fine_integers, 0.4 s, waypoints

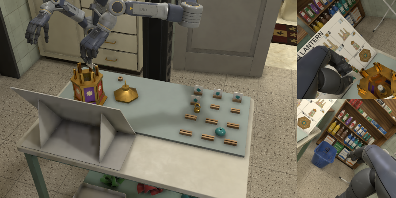R 421 -431 1004, 42 4 -90, 90 9 43, 96, tips 15 -12 123, 21 106 124, 4 106 125, -13 107 122, -28 104 102. L 611 -45 1097, 1 -15 -99, -93 36 -6, 0, tips 15 -42 123, 24 -53 125, 7 -53 125, -10 -42 56, -22 -42 51. Base. Camera 1598 583 1813, -73 -27 -63, -35 94 1
42086,-43133,100365,18859,20830,4691,9600,1496,-1205,12306,2110,10565,12424,396,10633,12532,-1254,10669,12162,-2814,10436,10222,61077,-4519,109729,17251,-25267,1954,0,1508,-4172,12314,2377,-5271,12486,660,-5282,12485,-996,-4222,5622,-2159,-4160,5129,0,0,0

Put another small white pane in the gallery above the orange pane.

42086,-43150,100353,18858,20836,4701,9600,1492,-1200,12307,2112,10562,12425,393,10631,12533,-1256,10666,12164,-2816,10434,10224,62610,-9690,109145,16673,-25563,2275,0,2294,-8581,9212,1732,-2882,11159,354,-2886,10883,-1008,-4245,5589,-2093,-4072,5205,-24,15,1
